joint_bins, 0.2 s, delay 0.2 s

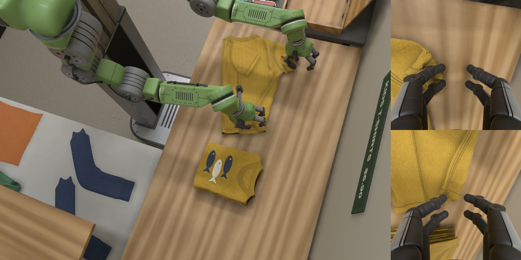R joints -5 -23 61 64 35 -96 14, 540 -135 881, 35 13 -93, 87 32 37, 31, tips 19 -24 147, 18 23 147, -18 24 147, -18 -24 146. L joints -3 25 7 62 151 95 -27, 645 165 827, 26 -1 -97, 97 -3 26, 39, tips 18 27 147, 18 -28 147, -18 -28 147, -18 28 147. Torso joints 770. Base. Camera 657 -511 2052, -25 23 -94, 93 33 -17

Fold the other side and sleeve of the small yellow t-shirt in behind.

128 128 128 128 128 128 128 62 128 128 128 128 128 128 128 128 128 128 128 128 128 125 133 133 124 137 124 79 128 128 128 128 128 128 128 129 128 128 128 128 128 128 128 128
